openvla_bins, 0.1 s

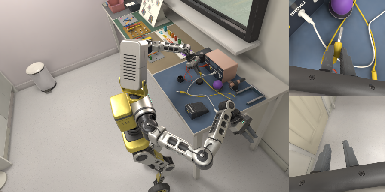R 545 212 998, 65 76 4, -69 61 -39, 27. L 413 -179 1504, 54 75 38, -59 66 -46, 14. Base. Camera 1153, -18 -66 -73

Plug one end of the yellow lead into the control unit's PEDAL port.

128 128 128 128 128 128 61 132 125 131 126 119 118 1 128 128 128
